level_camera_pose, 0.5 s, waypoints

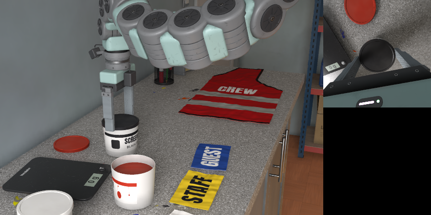R -114 446 1131, 0 100 0, 39 0 92, 100. Base. Camera 539, 0 34 94, 100 0 0
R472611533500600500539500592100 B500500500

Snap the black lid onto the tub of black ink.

R472611533500600500539500592110
